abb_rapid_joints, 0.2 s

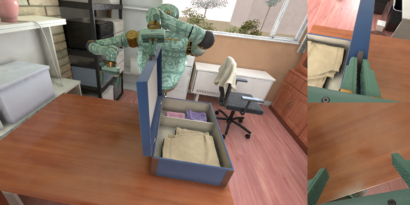R joints 63 65 -63 133 100 -109 -82, 398 -268 213, 26 0 -97, 1 -100 0, 108. L joints 115 14 -78 93 113 -136 -53, 550 54 507, 70 19 -69, 15 -98 -12, 8. Torso joints 361. Base. Camera 1293 259 709, -83 -19 -52, -28 96 9
T_ROB_R: MoveAbsJ [63.0,65.4,-63.0,133.4,99.8,-108.9,-81.8], vmax, fine, tool0;
T_ROB_R: g_MoveTo 107.7;
T_ROB_L: MoveAbsJ [115.0,13.6,-78.0,93.0,112.8,-136.0,-52.8], vmax, fine, tool0;
T_ROB_L: g_MoveTo 7.8;
Set_torso [360.6];
Set_base [0.0,0.0,0.0];

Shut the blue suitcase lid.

T_ROB_R: MoveAbsJ [63.0,65.4,-63.0,133.5,99.8,-109.0,-81.7], vmax, fine, tool0;
T_ROB_L: MoveAbsJ [113.0,20.1,-74.1,99.0,112.8,-135.5,-51.7], vmax, fine, tool0;
T_ROB_L: g_MoveTo 5.3;
